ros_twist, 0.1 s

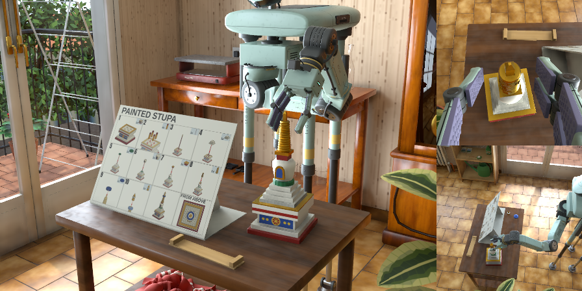R 769 424 275, 65 0 -76, 0 -100 0, 62. Base. Camera 1862 1056 606, -76 -58 -29, -61 79 -2

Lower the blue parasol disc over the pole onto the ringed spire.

twist: {linear: {x: -0.057, y: 0.000, z: 0.120}, angular: {x: 0.00, y: 0.00, z: 0.00}}
gripper: {position: 0.062}
cmd_vel: {linear: {x: 0.000, y: 0.000}, angular: {z: 0.00}}
